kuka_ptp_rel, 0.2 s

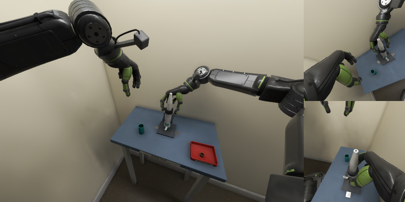R joints -62 126 61 87 148 -62 -24, 473 -200 158, -38 32 -87, 65 76 -1, 48, tips 15 15 124, 24 78 126, 6 79 126, -10 40 66, -22 39 59. L joints 120 20 -84 91 93 -78 46, 468 -28 301, 0 -1 -100, -86 51 0, 52, tips 15 -13 124, 23 -80 125, 6 -80 125, -10 -40 66, -21 -39 59. Torso joints 299. Base. Camera 108 -22 485, 80 -19 -57, -23 -97 0

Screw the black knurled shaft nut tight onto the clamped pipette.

R: GRIP(37.3)
R: SET_thumb({thumb_x -0.1, thumb_y 5.4, thumb_z 0.0})
R: SET_index({index_x 0.0, index_y -6.4, index_z 0.0})
R: SET_middle({middle_x 0.0, middle_y -6.6, middle_z 0.0})
L: GRIP(52.0)
